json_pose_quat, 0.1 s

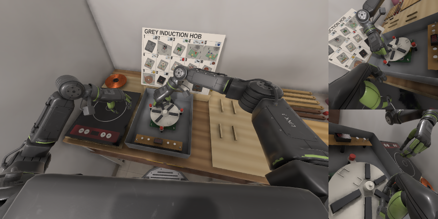R 471 38 41, 1 1 -100, -35 94 0, 3, tips 18 33 107, 18 58 108, 6 45 63, -10 43 55, -22 42 51. L 399 224 108, 3 -2 -100, -59 81 -3, 37, tips 15 -21 124, 23 -73 125, 7 -72 125, -10 -40 66, -22 -39 60. Base. Head 3 55. Camera 95 6 549, 57 3 -82, 5 -100 0
{"right": {"position": [0.471, 0.038, 0.041], "rotation": [0.006, -0.175, 0.985, 0.002], "gripper": 0.003, "thumb": [0.018, 0.033, 0.107], "index": [0.018, 0.058, 0.108], "middle": [0.006, 0.045, 0.063], "ring": [-0.010, 0.043, 0.055], "little": [-0.022, 0.042, 0.051]}, "left": {"position": [0.399, 0.224, 0.108], "rotation": [0.014, -0.311, 0.950, -0.013], "gripper": 0.037, "thumb": [0.015, -0.021, 0.124], "index": [0.023, -0.073, 0.125], "middle": [0.007, -0.072, 0.125], "ring": [-0.010, -0.040, 0.066], "little": [-0.022, -0.039, 0.060]}, "base": [0.000, 0.000, 0.000], "head": [0.048, 0.957]}

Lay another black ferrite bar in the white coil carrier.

{"right": {"position": [0.474, 0.037, 0.041], "rotation": [0.006, -0.175, 0.985, 0.001], "gripper": 0.000, "thumb": [0.019, 0.038, 0.104], "index": [0.020, 0.051, 0.105], "middle": [0.006, 0.044, 0.064], "ring": [-0.010, 0.043, 0.056]}, "left": {"little": [-0.021, -0.039, 0.060]}}
